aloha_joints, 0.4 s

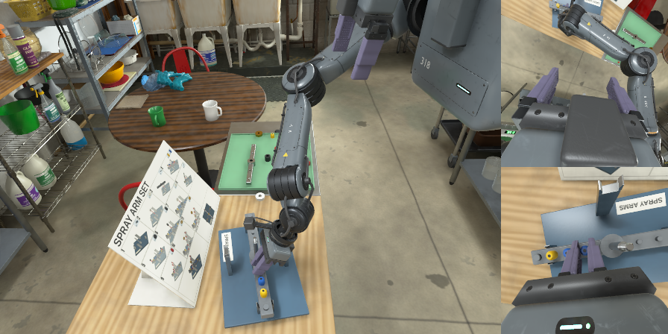R joints 61 -3 -104 64 -49 -47 -35, 518 77 935, 50 1 -86, 1 -100 0, 17. L joints 150 25 -97 127 -62 43 -155, 306 25 1454, 15 -13 -98, 1 -99 13, 94. Torso joints 626. Base. Camera 538 587 1687, -4 -78 -63, -99 12 -8
[2.612, 0.436, -1.693, 2.209, -1.085, 0.749, -2.706, 1.00, 1.073, -0.049, -1.807, 1.121, -0.848, -0.818, -0.606, 0.18, 0.626, 0.000, 0.000, 0.000]

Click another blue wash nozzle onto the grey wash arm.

[2.613, 0.436, -1.692, 2.210, -1.085, 0.750, -2.704, 1.00, 1.061, -0.050, -1.824, 1.109, -0.822, -0.813, -0.615, 0.00, 0.625, 0.000, 0.000, 0.000]
